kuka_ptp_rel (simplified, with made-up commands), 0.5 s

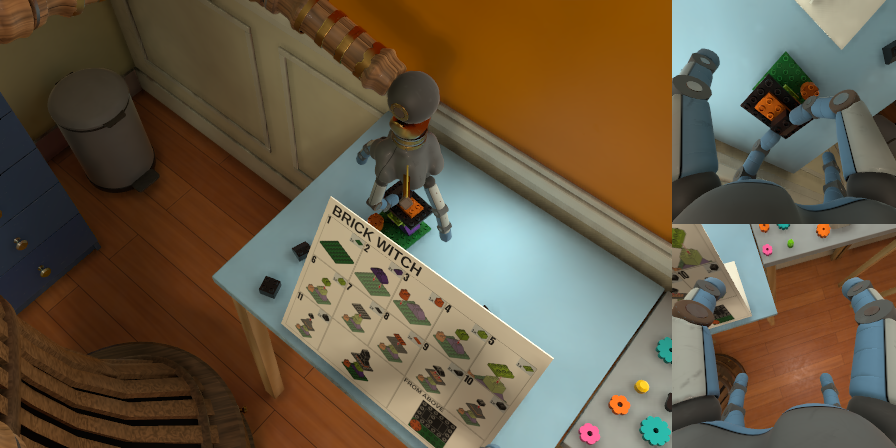R joints 26 16 0 122 19 -112 101, 646 -417 236, 49 9 -87, -36 -89 -29, 195, tips 0 -110 179, 109 0 179, 0 109 179, -109 0 179. L joints 40 76 -106 86 76 -73 79, 723 205 91, 0 0 -100, -89 -47 0, 25, tips 0 24 162, 116 0 177, 0 -22 162, -116 0 177. Torso joints 424. Base. Camera 460 -470 1198, 10 50 -86, 97 -22 -2

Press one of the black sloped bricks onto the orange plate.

R: PTP_REL {A1 0.01, A2 -0.06, A3 0.01, A4 0.02, A5 0.01, A6 0.04, A7 -0.02}
L: GRIP(31.2)
L: SET_thumb({thumb_x 0.0, thumb_y 18.6, thumb_z 10.7})
L: SET_middle({middle_x -0.2, middle_y -27.1, middle_z 18.7})
